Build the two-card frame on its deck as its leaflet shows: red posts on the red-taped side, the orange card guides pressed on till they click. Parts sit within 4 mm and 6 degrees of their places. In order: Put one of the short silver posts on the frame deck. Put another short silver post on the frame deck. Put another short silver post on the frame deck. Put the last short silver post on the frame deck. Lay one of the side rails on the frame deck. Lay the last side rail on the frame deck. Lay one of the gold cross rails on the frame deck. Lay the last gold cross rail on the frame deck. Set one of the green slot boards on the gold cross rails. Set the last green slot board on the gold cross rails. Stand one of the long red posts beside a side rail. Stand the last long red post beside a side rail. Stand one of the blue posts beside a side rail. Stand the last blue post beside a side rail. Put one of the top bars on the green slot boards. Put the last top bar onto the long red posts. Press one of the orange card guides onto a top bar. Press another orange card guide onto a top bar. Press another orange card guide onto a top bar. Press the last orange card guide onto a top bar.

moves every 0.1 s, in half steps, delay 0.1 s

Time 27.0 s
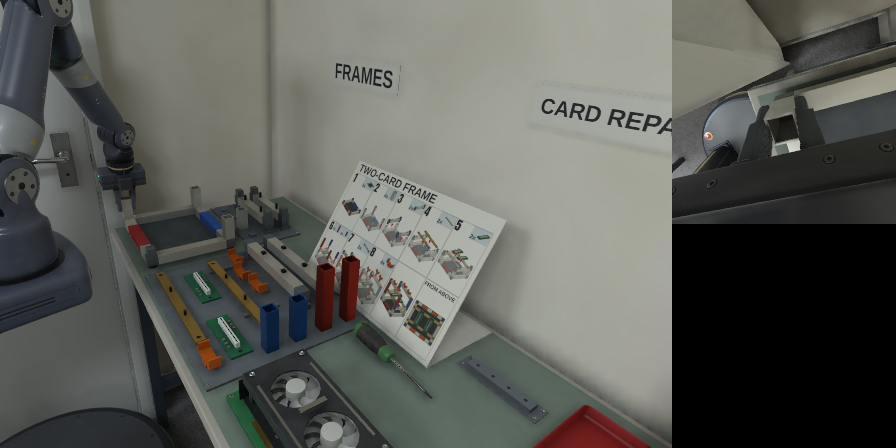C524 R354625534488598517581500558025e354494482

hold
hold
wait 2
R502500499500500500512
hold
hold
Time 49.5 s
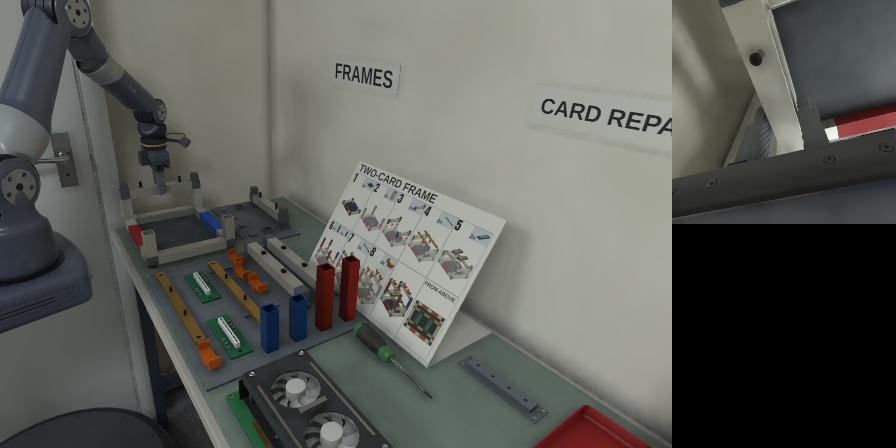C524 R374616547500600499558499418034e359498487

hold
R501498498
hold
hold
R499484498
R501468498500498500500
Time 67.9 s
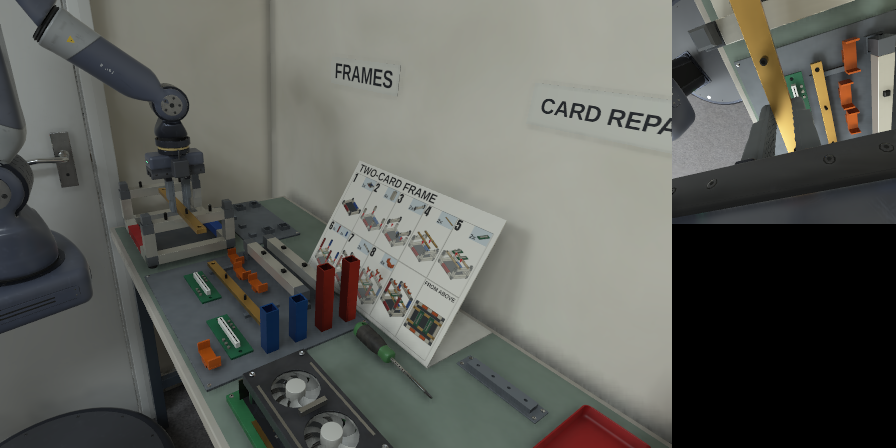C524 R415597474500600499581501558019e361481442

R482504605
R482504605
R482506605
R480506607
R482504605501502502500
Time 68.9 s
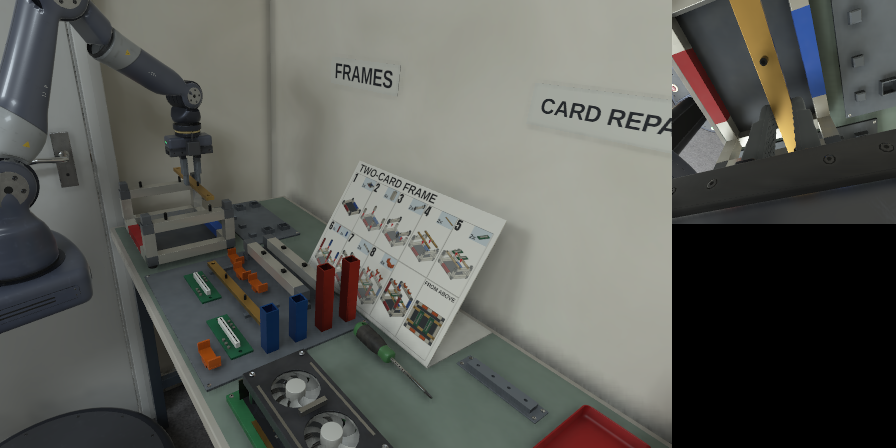C524 R406601527500600498582501558019e369490469

R500512506
R500502500
hold
R499498498
hold
R499502496
R499506496
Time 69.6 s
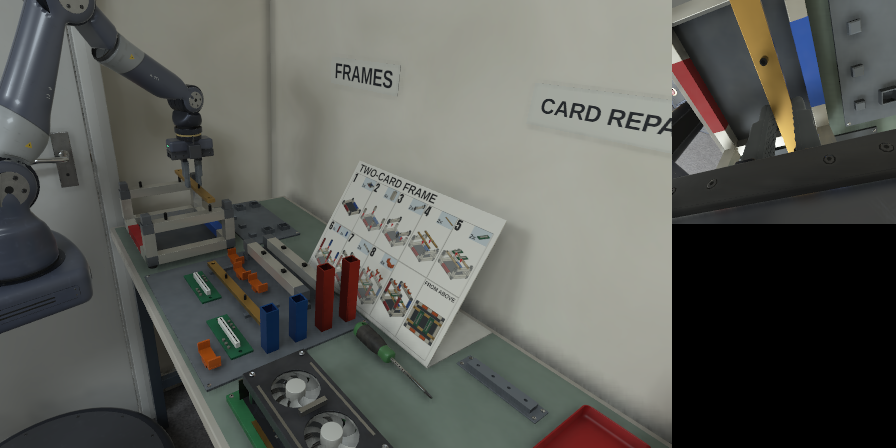C524 R405603529500600499582501558019e370492473

R499510496
R501510496
R501510496
R499510498
R499510498
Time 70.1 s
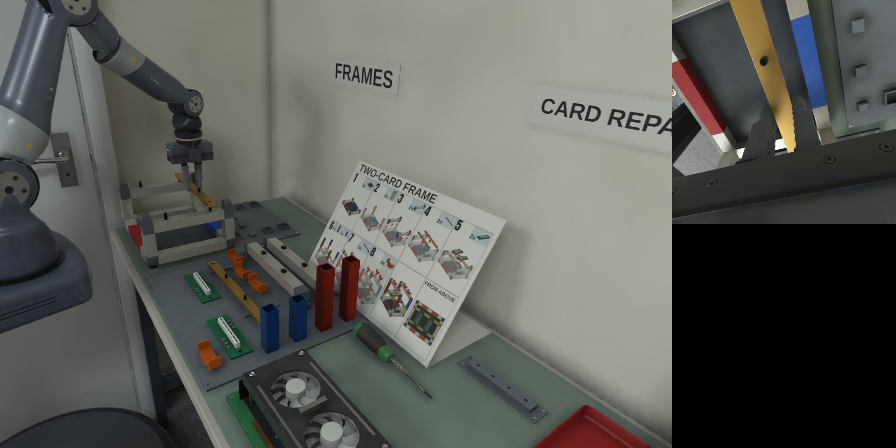C524 R405606528500600499582501558019e371493473

R499508498
R499508498
R499508498
R499510498
hold
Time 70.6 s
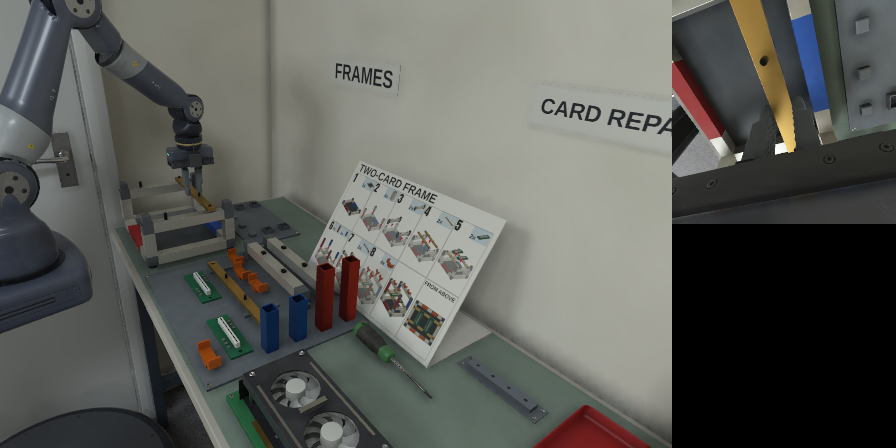C524 R405609528500600499582501558019e372494475

hold
R499500498500502500512
hold
R499500498500500500500
hold
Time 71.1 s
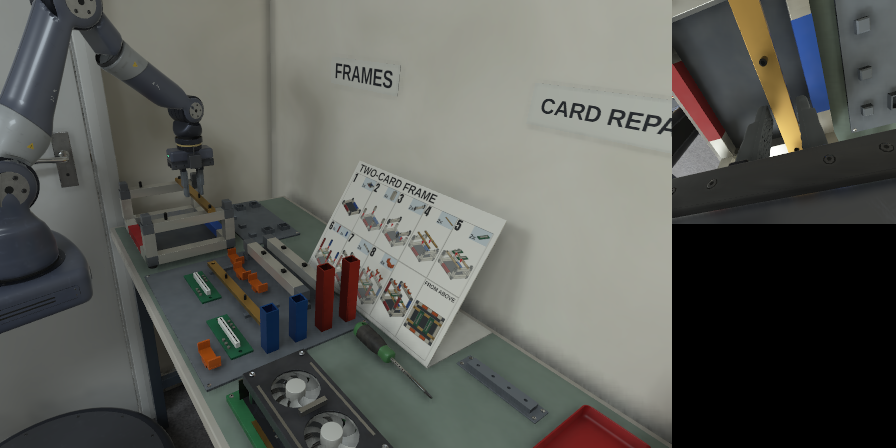C524 R405610528500600499582501557031e372494475

hold
hold
R501484498
R504470493
R512458476
R523456456
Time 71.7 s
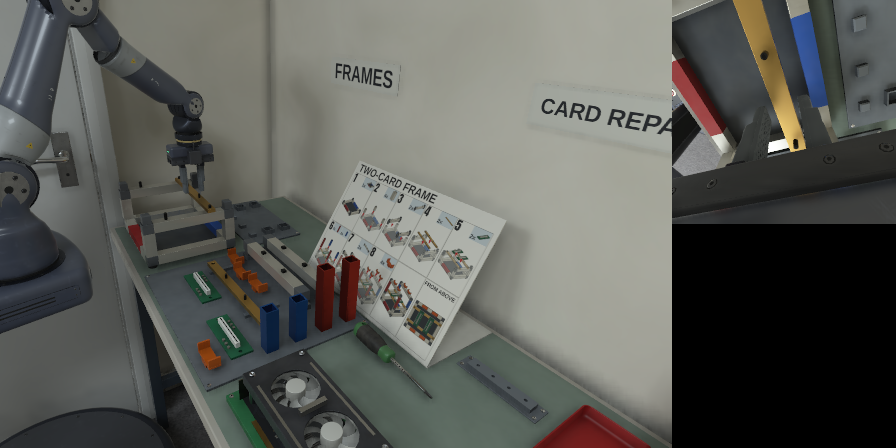C524 R406606527500600499582501557031e371493474

R537466433
R549478414
R554490404500498500500
R554498404
R554506404
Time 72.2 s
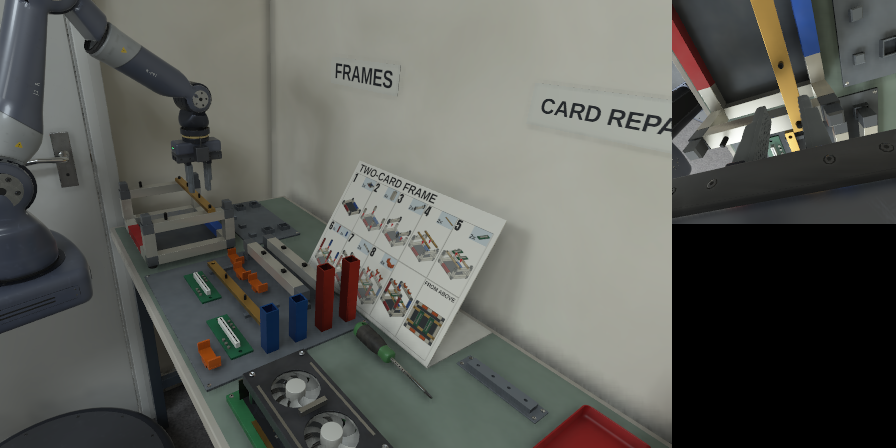C524 R417599507499600500581501558031e371488461

R553512408
R551526409
R549542414500498500500
R547550416
R549552416
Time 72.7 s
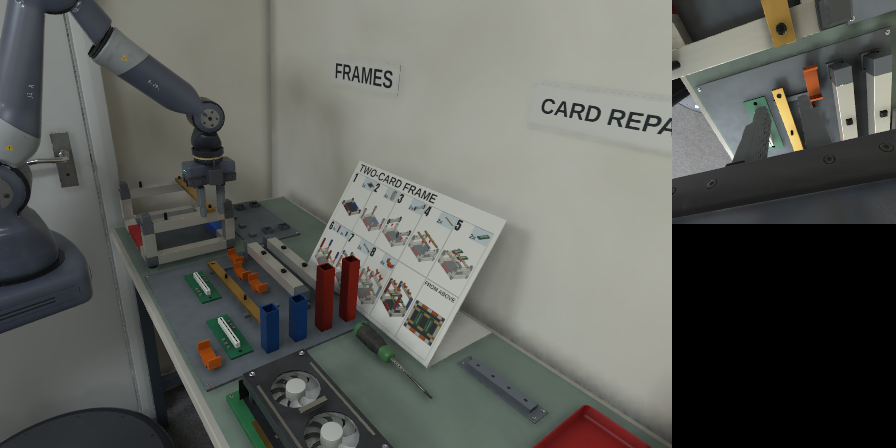C524 R431606483499600500581501559031e378488453

R549550416
R548550418
R548550418499498498500
R546552419
R540550427
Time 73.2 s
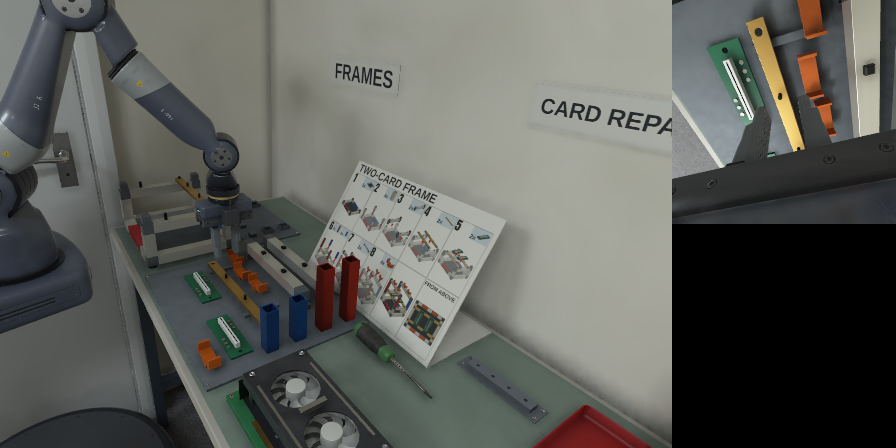C524 R444620461499600501580501559031e393494448

R531546441
R521536465
R508524485
R503512495
hold
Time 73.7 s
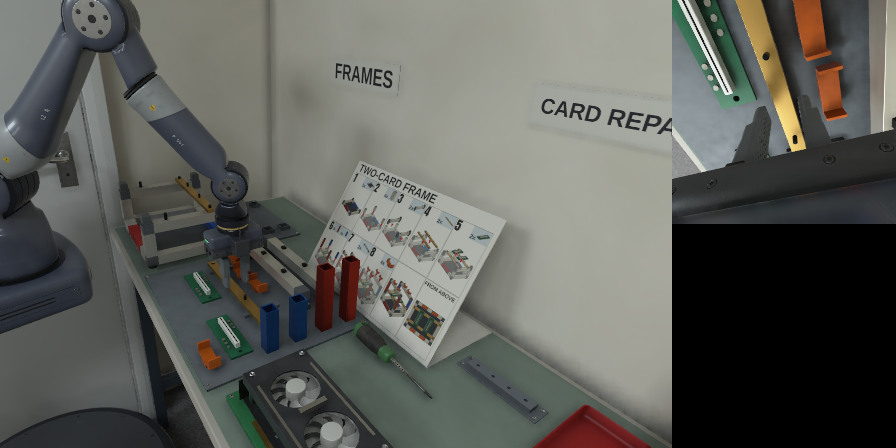C524 R450630450499600501580501560031e404501443

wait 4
R498498501
hold
hold
hold
R498510501
R496522501498500499500
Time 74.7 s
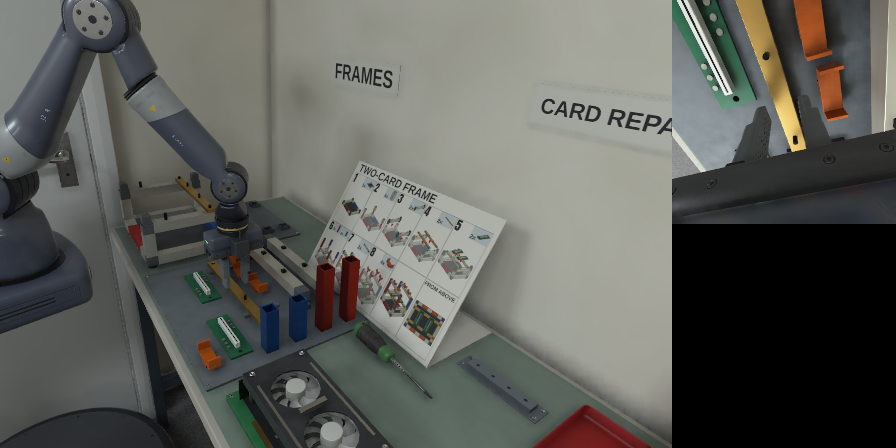C524 R450631450499600500580500560031e404501443

R498526501
R498522501
R499512498
hold
hold
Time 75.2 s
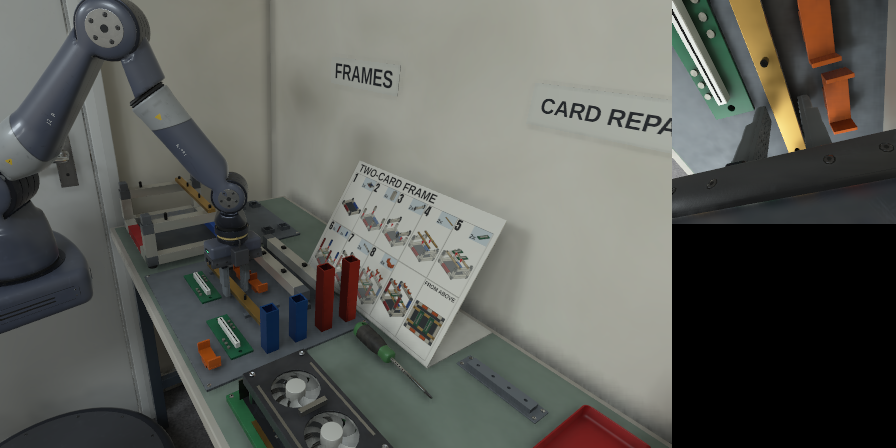C524 R450636450500600499580501560031e407504444

R498500501500500500469
hold
hold
hold
hold
